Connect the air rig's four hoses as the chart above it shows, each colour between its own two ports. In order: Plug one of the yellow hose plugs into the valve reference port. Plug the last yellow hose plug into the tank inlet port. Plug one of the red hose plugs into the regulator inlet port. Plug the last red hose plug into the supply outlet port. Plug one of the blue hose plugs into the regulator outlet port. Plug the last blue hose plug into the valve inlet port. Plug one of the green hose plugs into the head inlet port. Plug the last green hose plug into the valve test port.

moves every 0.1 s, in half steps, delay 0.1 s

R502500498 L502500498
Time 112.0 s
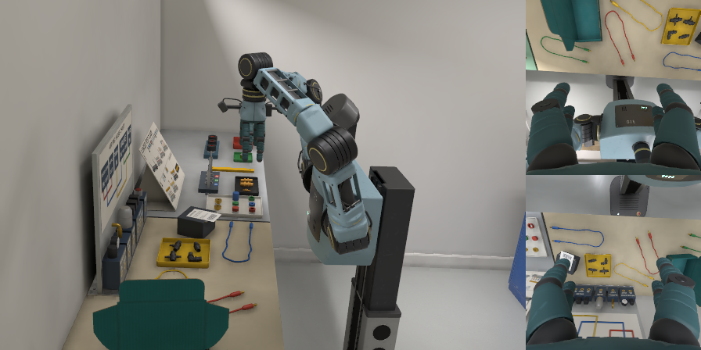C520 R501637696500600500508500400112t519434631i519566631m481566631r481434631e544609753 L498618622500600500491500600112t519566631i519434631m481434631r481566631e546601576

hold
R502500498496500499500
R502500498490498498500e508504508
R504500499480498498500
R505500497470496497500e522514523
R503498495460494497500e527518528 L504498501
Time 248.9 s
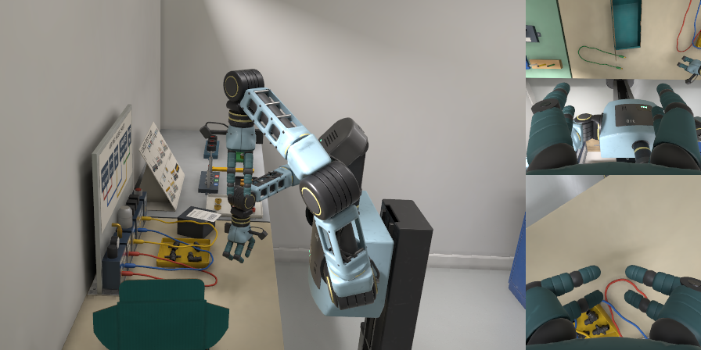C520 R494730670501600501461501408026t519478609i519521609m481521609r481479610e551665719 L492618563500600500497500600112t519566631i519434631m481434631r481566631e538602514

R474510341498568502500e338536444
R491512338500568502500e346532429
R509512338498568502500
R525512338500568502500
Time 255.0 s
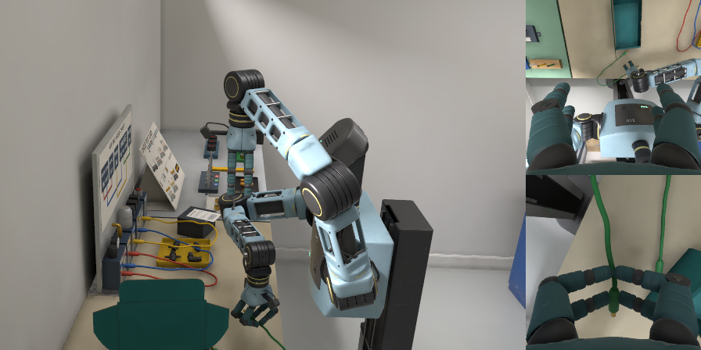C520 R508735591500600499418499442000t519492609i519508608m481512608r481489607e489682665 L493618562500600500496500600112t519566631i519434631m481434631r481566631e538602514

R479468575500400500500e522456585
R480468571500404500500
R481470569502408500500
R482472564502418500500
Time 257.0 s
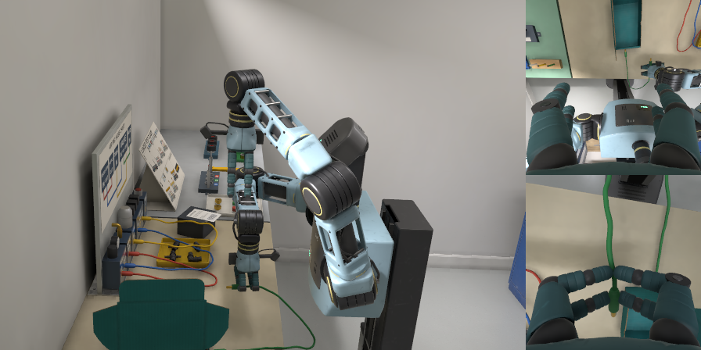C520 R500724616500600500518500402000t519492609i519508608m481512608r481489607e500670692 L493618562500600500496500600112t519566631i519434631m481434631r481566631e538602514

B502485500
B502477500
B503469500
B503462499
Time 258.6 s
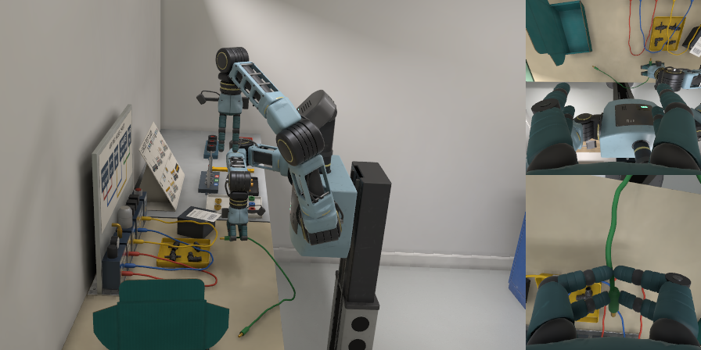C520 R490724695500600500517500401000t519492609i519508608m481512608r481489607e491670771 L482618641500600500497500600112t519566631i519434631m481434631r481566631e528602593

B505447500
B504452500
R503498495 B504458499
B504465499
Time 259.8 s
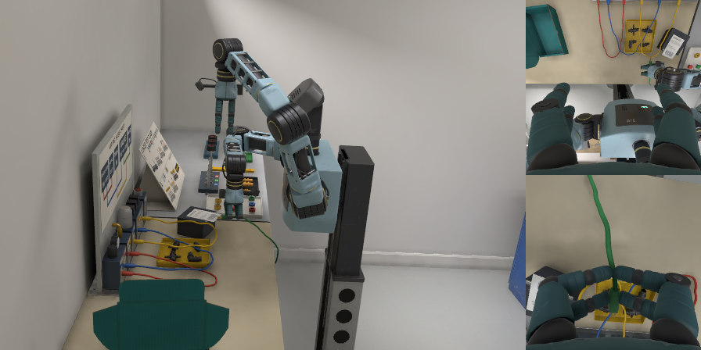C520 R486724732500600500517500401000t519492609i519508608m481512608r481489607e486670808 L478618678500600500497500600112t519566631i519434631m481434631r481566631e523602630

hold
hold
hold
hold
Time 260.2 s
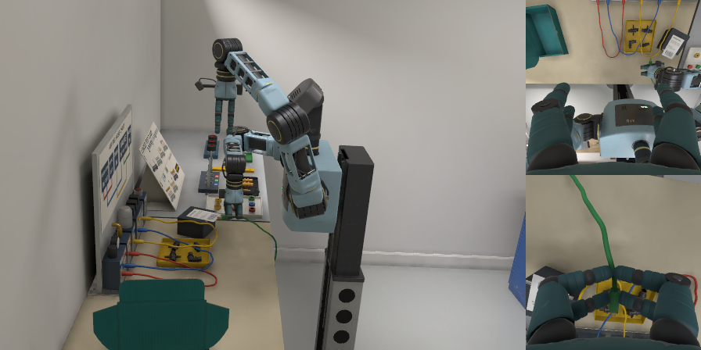C520 R486724733500600500517500401000t519492609i519508608m481512608r481489607e486670809 L478618679500600500497500600112t519566631i519434631m481434631r481566631e523602630

hold
hold
hold
hold
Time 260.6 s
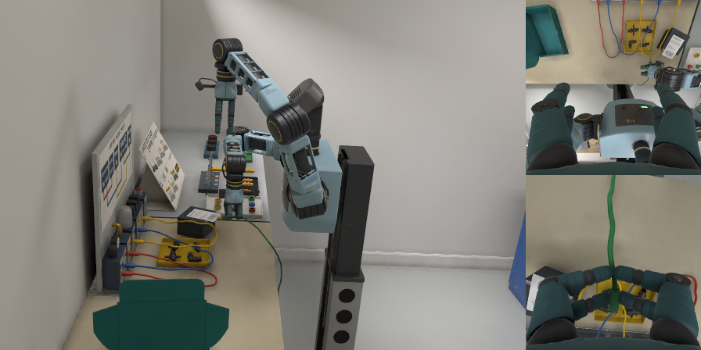C520 R486724732500600500517500401000t519492609i519508608m481512608r481489607e486670809 L478618679500600500497500600112t519566631i519434631m481434631r481566631e523602630

hold
hold
hold
hold
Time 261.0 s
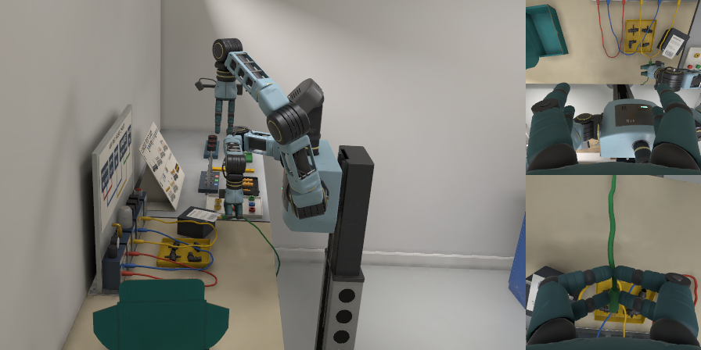C520 R486724732500600500517500401000t519492608i519508608m481512608r481489607e486670809 L478618679500600500497500600112t519566631i519434631m481434631r481566631e523602630

hold
hold
hold
hold
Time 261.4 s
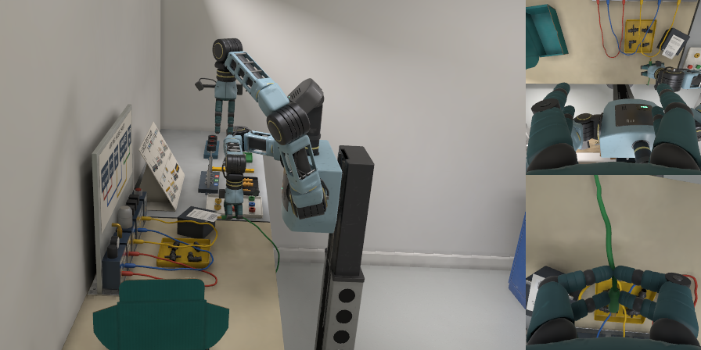C520 R486724732500600500517500401000t519492608i519508608m481512608r481489607e486670809 L478618679500600500497500600112t519566631i519434631m481434631r481566631e523602630

hold
hold
hold
hold
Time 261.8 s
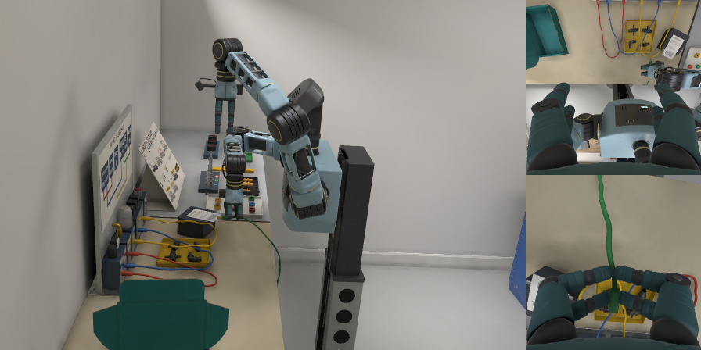C520 R486724732500600500517500401000t519492608i519508608m481512608r481489607e486670809 L478618679500600500497500600112t519566631i519434631m481434631r481566631e523602630

hold
hold
hold
hold
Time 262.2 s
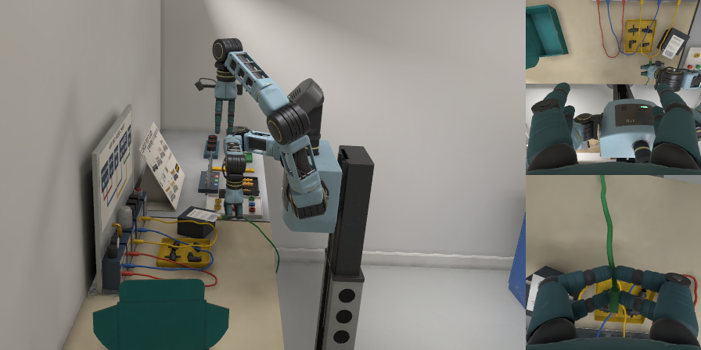C520 R486724732500600500517500401000t519492608i519508608m481512608r481489607e486670809 L478618679500600500497500600112t519566631i519434631m481434631r481566631e523602630

hold
hold
hold
hold
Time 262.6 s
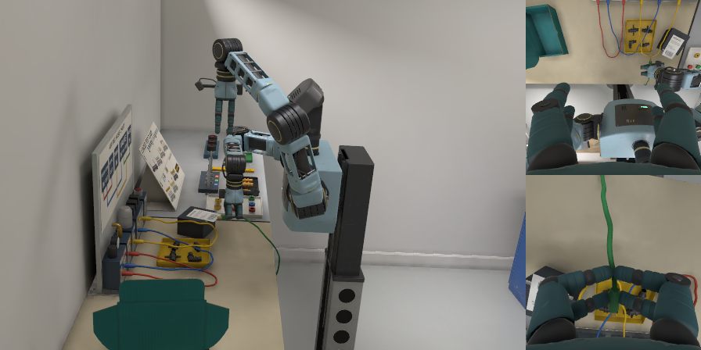C520 R486724732500600500517500401000t519492608i519508608m481512608r481489607e486670809 L478618679500600500497500600112t519566631i519434631m481434631r481566631e523602630

Rt500517483
hold
hold
hold
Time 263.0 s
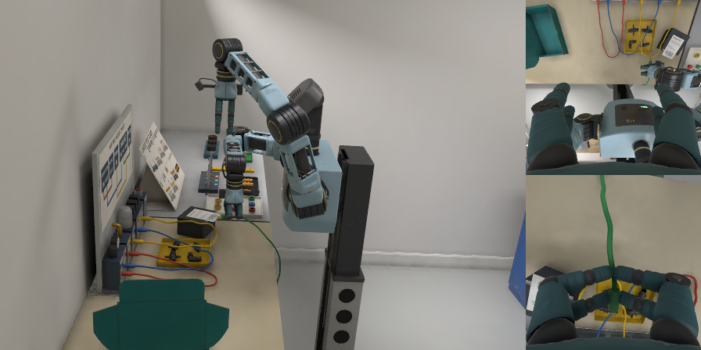C520 R486724732500600500517500401000t519492608i519508608m481512608r481489607e486670809 L478618679500600500497500600112t519566631i519434631m481434631r481566631e523602630

hold
hold
hold
hold
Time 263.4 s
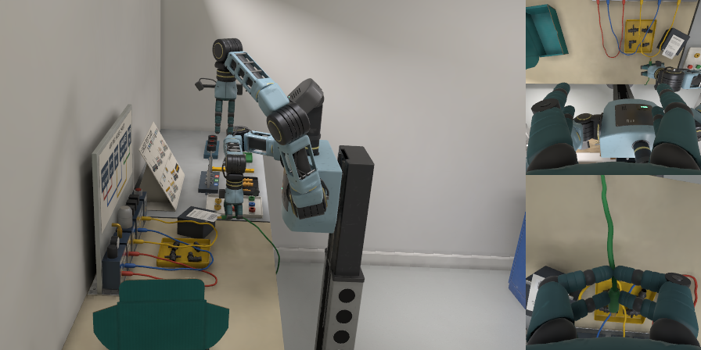C520 R486724732500600500517500401000t519492608i519508608m481512608r481489607e486670809 L478618679500600500497500600112t519566631i519434631m481434631r481566631e523602630

hold
hold
hold
hold
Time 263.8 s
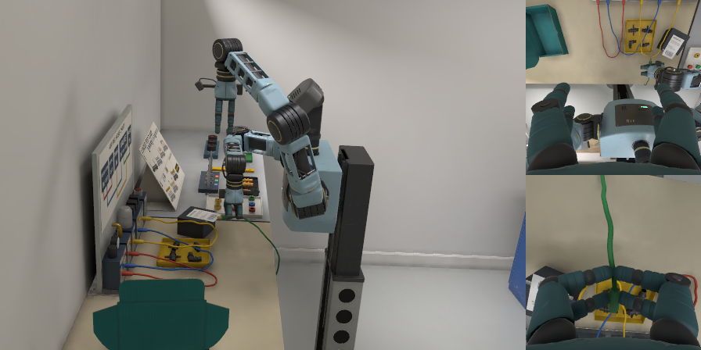C520 R486724732500600500517500401000t519492608i519508608m481512608r481489607e486670809 L478618679500600500497500600112t519566631i519434631m481434631r481566631e523602630

hold
hold
hold
hold
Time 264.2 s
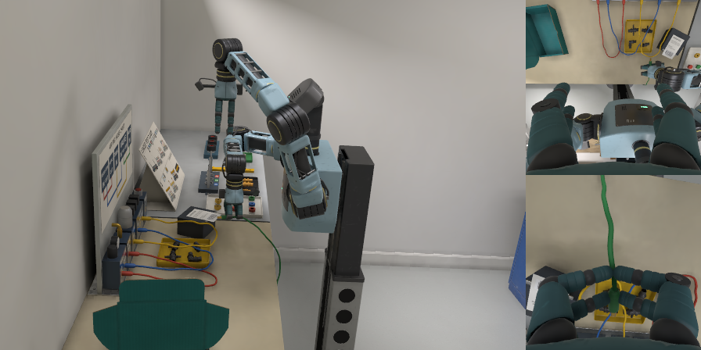C520 R486724732500600500517500401000t519492608i519508608m481512608r481489607e486670809 L478618679500600500497500600112t519566631i519434631m481434631r481566631e523602630

hold
hold
hold
hold
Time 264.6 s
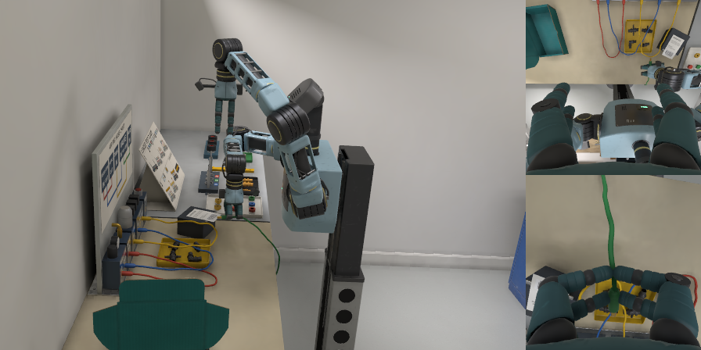C520 R486724732500600500517500401000t519492608i519507608m481512608r481489607e486670809 L478618679500600500497500600112t519566631i519434631m481434631r481566631e523602630

hold
hold
hold
hold
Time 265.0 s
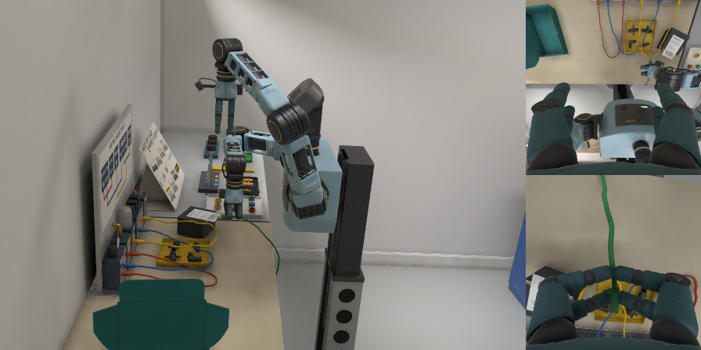C520 R486724732500600500517500401000t519492608i519507607m481512608r481489607e486670809 L478618679500600500497500600112t519566631i519434631m481434631r481566631e523602630

hold
hold
hold
hold
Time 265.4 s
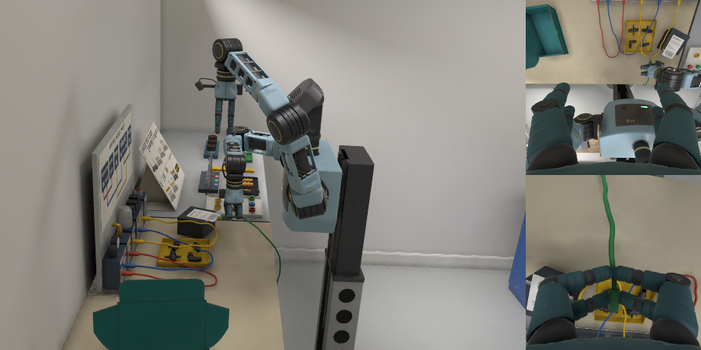C520 R486724732500600500517500401000t519492608i519507607m481512608r481489607e486670809 L478618679500600500497500600112t519566631i519434631m481434631r481566631e523602630

hold
Ri500477475
hold
hold
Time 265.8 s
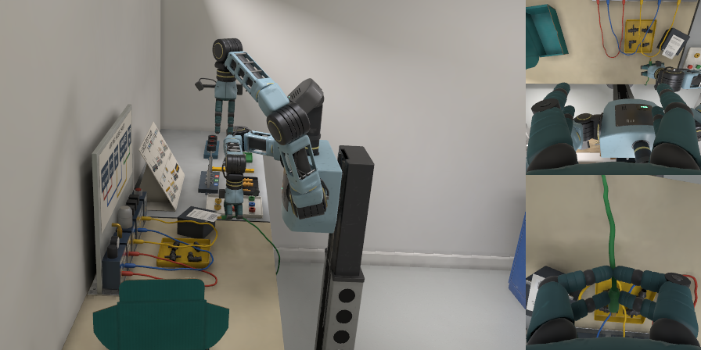C520 R486724732500600500517500401000t519492609i519507607m481512608r481489607e486670809 L478618679500600500497500600112t519566631i519434631m481434631r481566631e523602630

hold
hold
hold
hold
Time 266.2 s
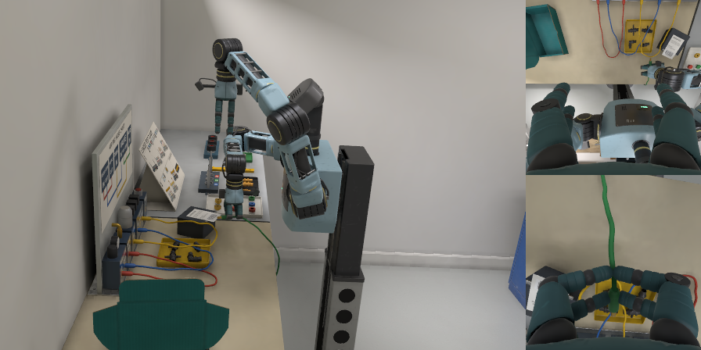C520 R486724732500600500517500401000t519492609i519507607m481512608r481489607e486670809 L478618679500600500497500600112t519566631i519434631m481434631r481566631e523602630

hold
hold
hold
hold
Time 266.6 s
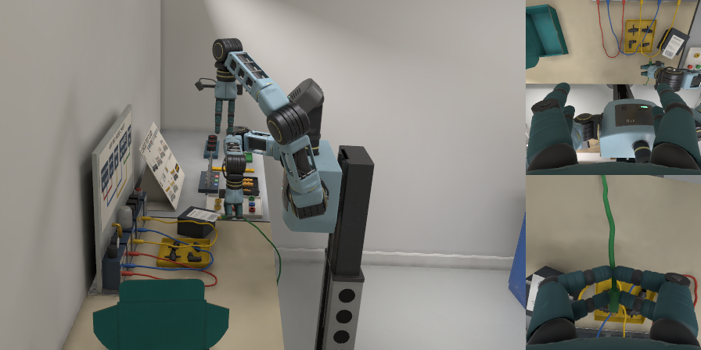C520 R486724732500600500517500401000t519492609i519507607m481512608r481489607e486670809 L478618679500600500497500600112t519566631i519434631m481434631r481566631e523602630

hold
hold
hold
hold
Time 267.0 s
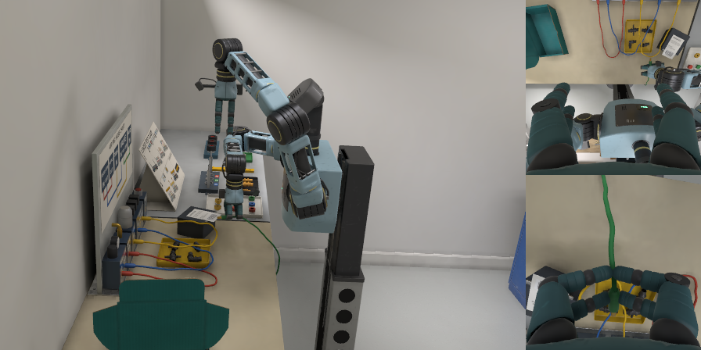C520 R486724732500600500517500401000t519492609i519507607m481512608r481489607e486670809 L478618679500600500497500600112t519566631i519434631m481434631r481566631e523602630

Rt500517482
Rt500516484i500479476
hold
hold
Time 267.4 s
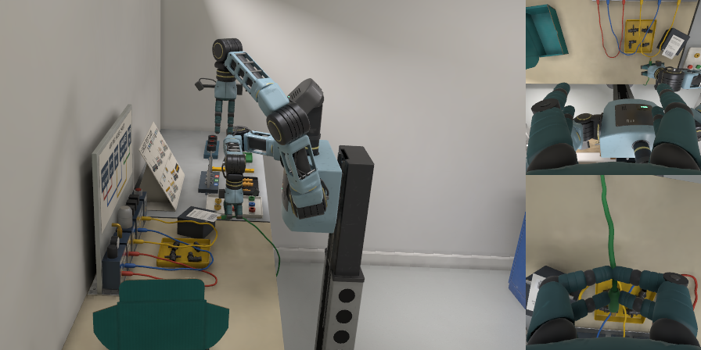C520 R486724732500600500517500401000t519493608i519506607m481512608r481489607e486670809 L478618679500600500497500600112t519566631i519434631m481434631r481566631e523602630

hold
hold
hold
hold
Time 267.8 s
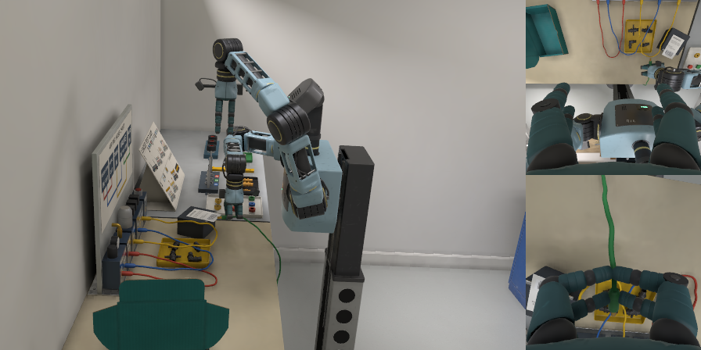C520 R486724732500600500517500401000t518493608i519506607m481512608r481489607e486670809 L478618679500600500497500600112t519566631i519434631m481434631r481566631e523602630

hold
hold
hold
hold
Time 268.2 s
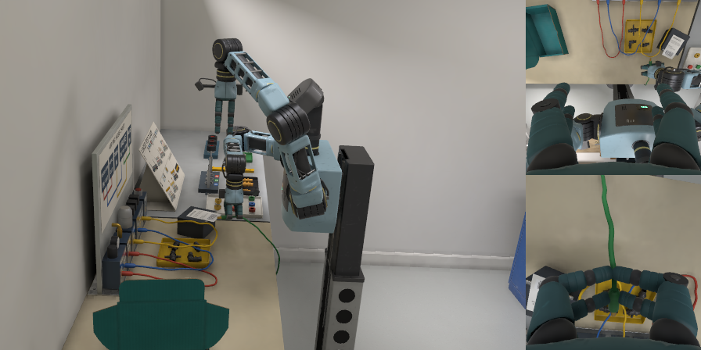C520 R486724732500600500517500401000t518493608i519506607m481512608r481489607e486670809 L478618679500600500497500600112t519566631i519434631m481434631r481566631e523602630

hold
hold
hold
hold
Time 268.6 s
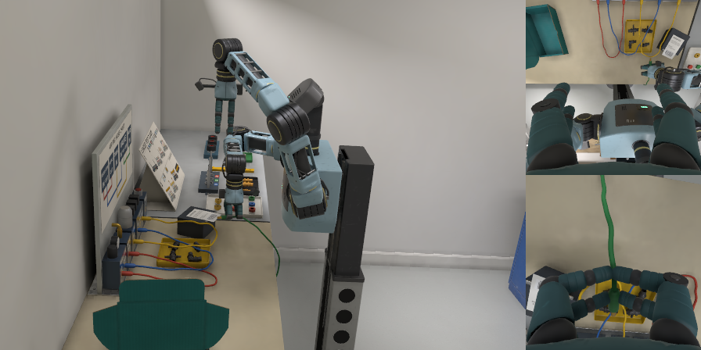C520 R486724732500600500517500401000t518493608i519506607m481512608r481489607e486670809 L478618679500600500497500600112t519566631i519434631m481434631r481566631e523602630

hold
hold
hold
hold
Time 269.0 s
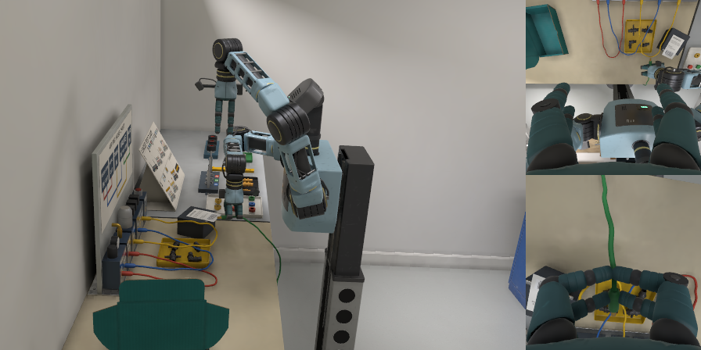C520 R486724732500600500517500401000t518493608i519506607m481512608r481489607e486670809 L478618679500600500497500600112t519566631i519434631m481434631r481566631e523602630

hold
hold
hold
hold
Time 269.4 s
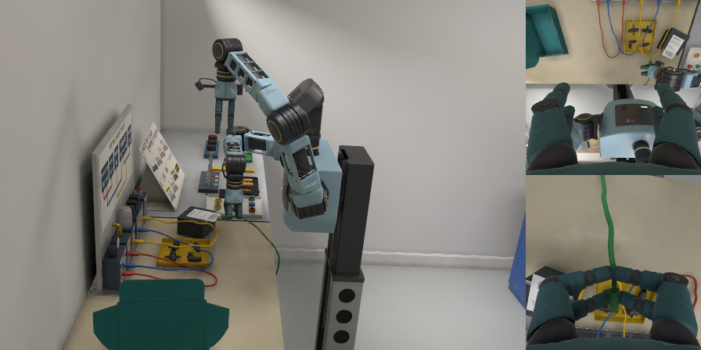C520 R486724732500600500517500401000t518493608i519506607m481512608r481489607e486670809 L478618679500600500497500600112t519566631i519434631m481434631r481566631e523602630

hold
hold
hold
hold
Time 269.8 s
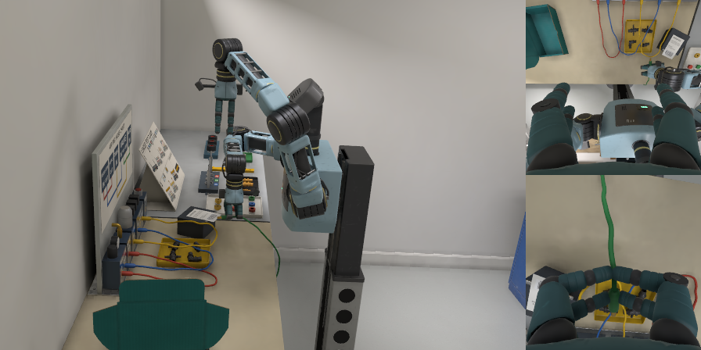C520 R486724732500600500517500401000t518493608i519506607m481512608r481489607e486670809 L478618679500600500497500600112t519566631i519434631m481434631r481566631e523602630

hold
hold
hold
hold
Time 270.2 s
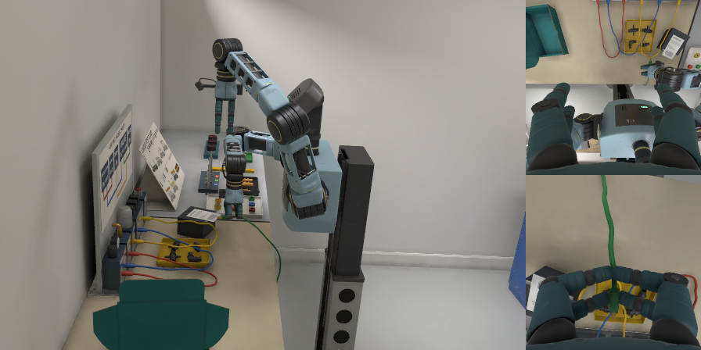C520 R486724732500600500517500401000t518493608i519506607m481512608r481489607e486670809 L478618679500600500497500600112t519566631i519434631m481434631r481566631e523602630

hold
hold
hold
hold
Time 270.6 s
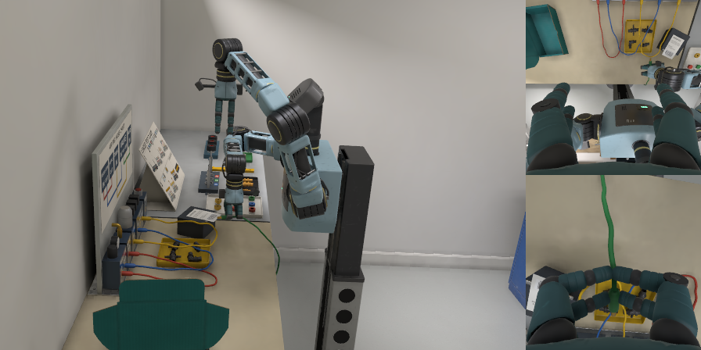C520 R486724732500600500517500401000t518493608i519506607m481512608r481489607e486670809 L478618679500600500497500600112t519566631i519434631m481434631r481566631e523602630

hold
hold
hold
hold
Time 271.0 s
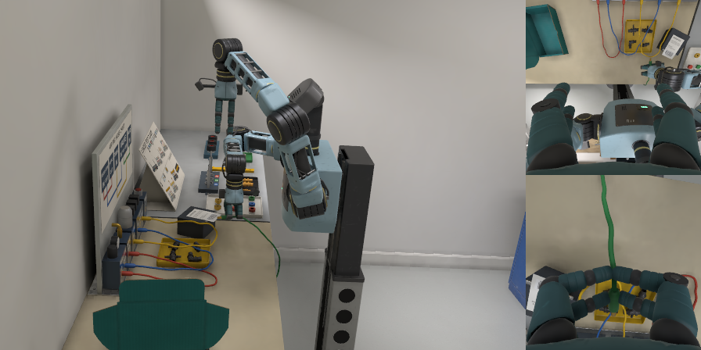C520 R486724732500600500517500401000t518493608i519506607m481512608r481489607e486670809 L478618679500600500497500600112t519566631i519434631m481434631r481566631e523602630

hold
hold
hold
hold
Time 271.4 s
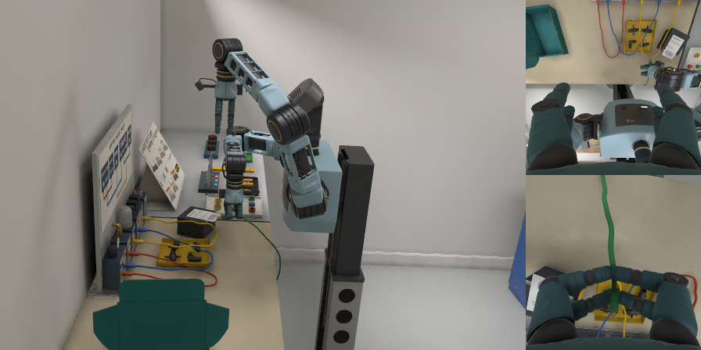C520 R486724732500600500517500401000t518493608i519506607m481512608r481489607e486670809 L478618679500600500497500600112t519566631i519434631m481434631r481566631e523602630

hold
hold
hold
hold
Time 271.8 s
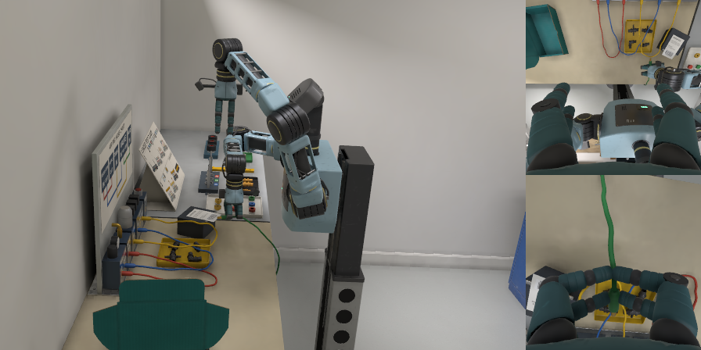C520 R486724732500600500517500401000t518493608i519506607m481512608r481489607e486670809 L478618679500600500497500600112t519566631i519434631m481434631r481566631e523602630

hold
hold
hold
hold
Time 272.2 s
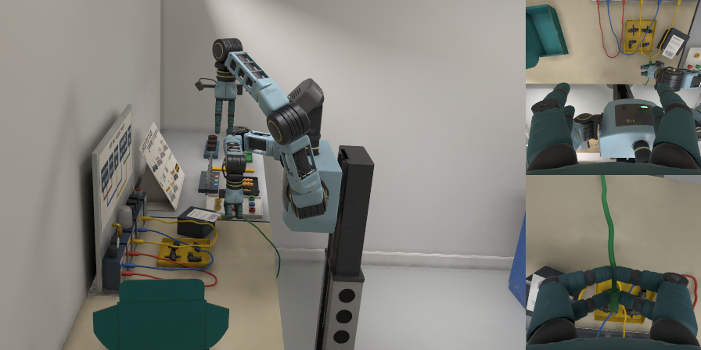C520 R486724732500600500517500401000t518493608i519506607m481512608r481489607e486670809 L478618679500600500497500600112t519566631i519434631m481434631r481566631e523602630

hold
hold
hold
hold
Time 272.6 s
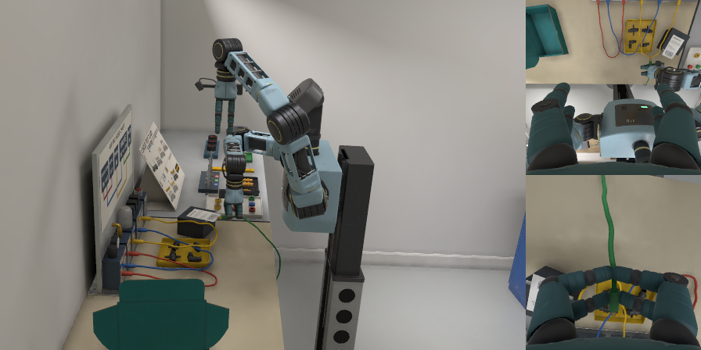C520 R486724732500600500517500401000t518493608i519506607m481512608r481489607e486670809 L478618679500600500497500600112t519566631i519434631m481434631r481566631e523602630

hold
hold
hold
hold
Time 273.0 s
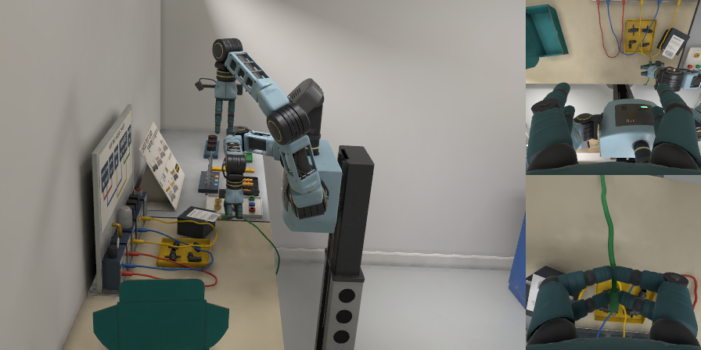C520 R486724732500600500517500401000t518493608i519506607m481512608r481489607e486670809 L478618679500600500497500600112t519566631i519434631m481434631r481566631e523602630

hold
hold
hold
hold
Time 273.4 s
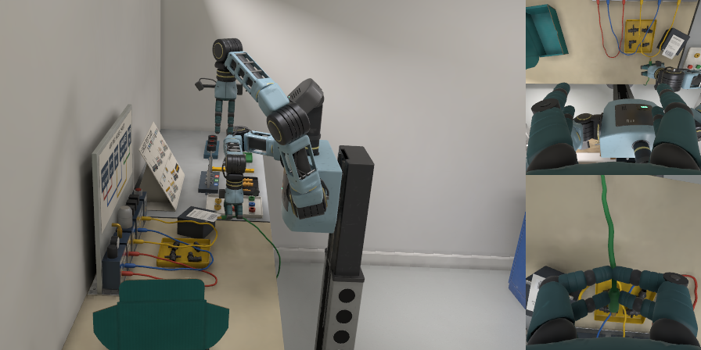C520 R486724732500600500517500401000t518493608i519506607m481512608r481489607e486670809 L478618679500600500497500600112t519566631i519434631m481434631r481566631e523602630

hold
hold
hold
hold
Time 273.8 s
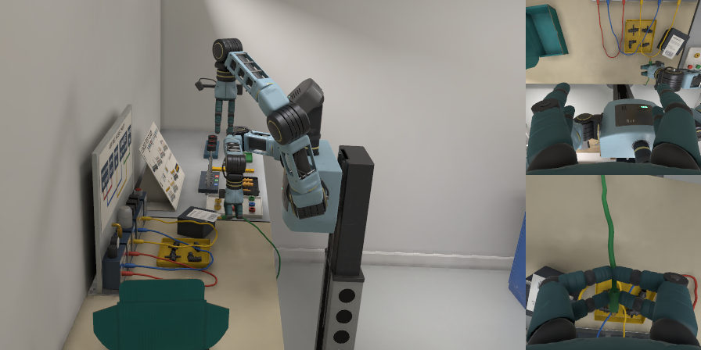C520 R486724732500600500517500401000t518493608i519506607m481512608r481489607e486670809 L478618679500600500497500600112t519566631i519434631m481434631r481566631e523602630

hold
hold
hold
hold
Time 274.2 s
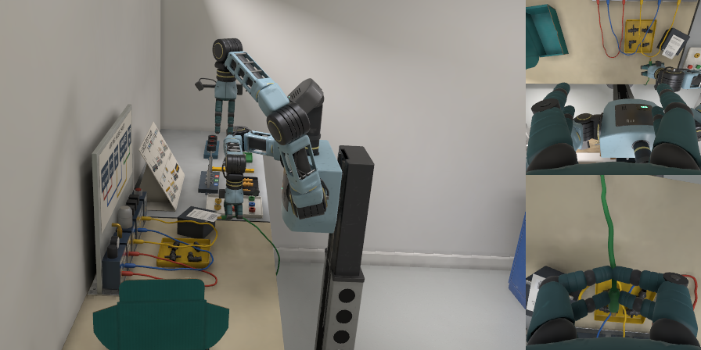C520 R486724732500600500517500401000t518493608i519506607m481512608r481489607e486670809 L478618679500600500497500600112t519566631i519434631m481434631r481566631e523602630

hold
hold
hold
hold
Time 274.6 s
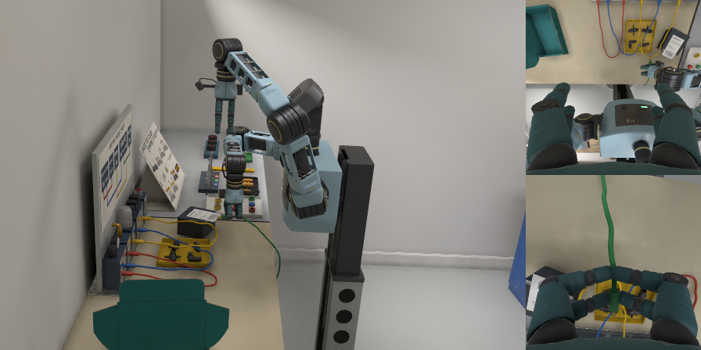C520 R486724732500600500517500401000t518493608i519506607m481512608r481489607e486670809 L478618679500600500497500600112t519566631i519434631m481434631r481566631e523602630

hold
hold
hold
hold
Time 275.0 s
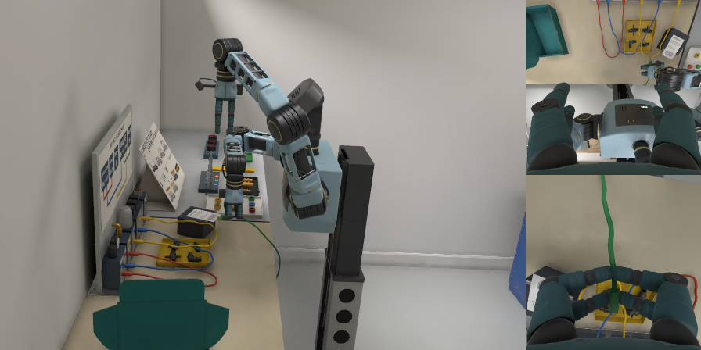C520 R486724732500600500517500401000t518493608i519506607m481512608r481489607e486670809 L478618679500600500497500600112t519566631i519434631m481434631r481566631e523602630

hold
hold
hold
hold
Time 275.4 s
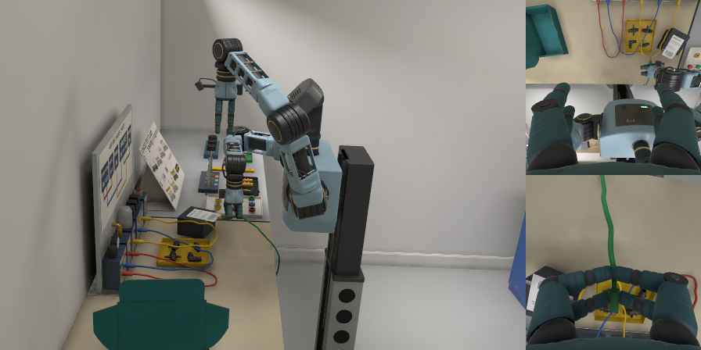C520 R486724732500600500517500401000t518493608i519506607m481512608r481489607e486670809 L478618679500600500497500600112t519566631i519434631m481434631r481566631e523602630

hold
hold
hold
hold
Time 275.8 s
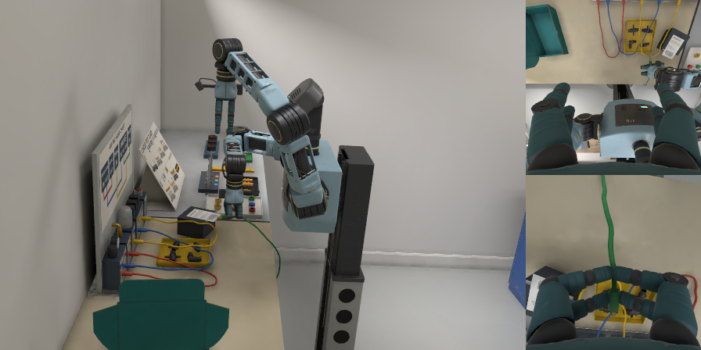C520 R486724732500600500517500401000t518493608i519506607m481512608r481489607e486670809 L478618679500600500497500600112t519566631i519434631m481434631r481566631e523602630

hold
hold
hold
hold
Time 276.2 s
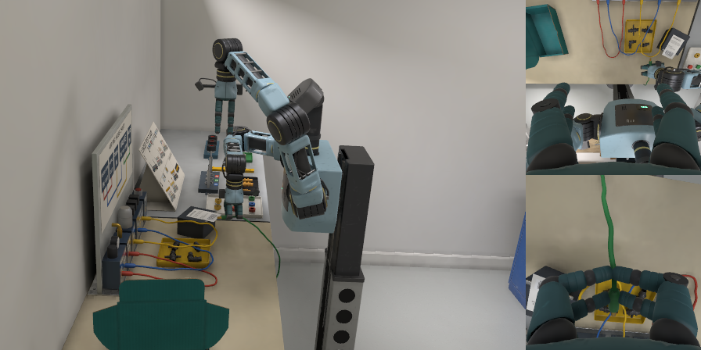C520 R486724732500600500517500401000t518493608i519505607m481512608r481489607e486670809 L478618679500600500497500600112t519566631i519434631m481434631r481566631e523602630

hold
hold
hold
hold
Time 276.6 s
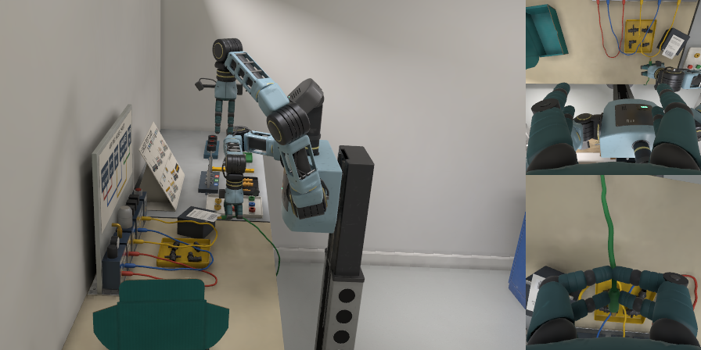C520 R486724732500600500517500401000t518493608i519505607m481512608r481489607e486670809 L478618679500600500497500600112t519566631i519434631m481434631r481566631e523602630

hold
hold
hold
hold
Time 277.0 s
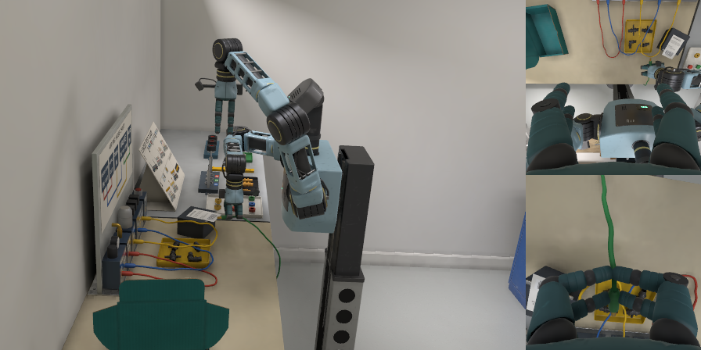C520 R486724732500600500517500401000t518493608i519505607m481512608r481489607e486670809 L478618679500600500497500600112t519566631i519434631m481434631r481566631e523602630

hold
hold
hold
hold
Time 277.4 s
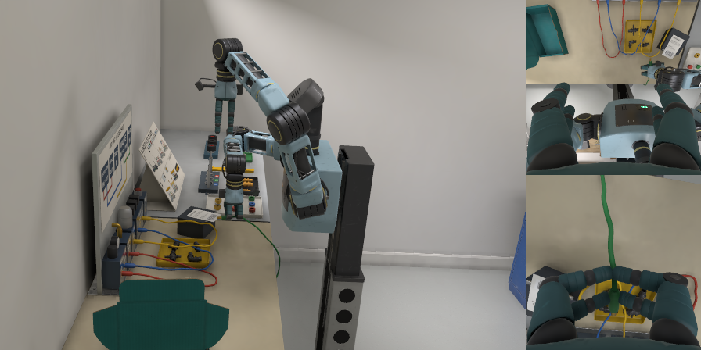C520 R486724732500600500517500401000t518493608i519505607m481512608r481489607e486670809 L478618679500600500497500600112t519566631i519434631m481434631r481566631e523602630

hold
hold
hold
hold
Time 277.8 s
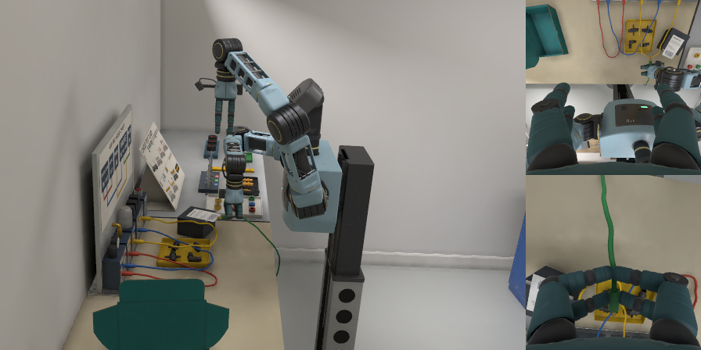C520 R486724732500600500517500401000t518493608i519505607m481512608r481489607e486670809 L478618679500600500497500600112t519566631i519434631m481434631r481566631e523602630

hold
hold
hold
hold
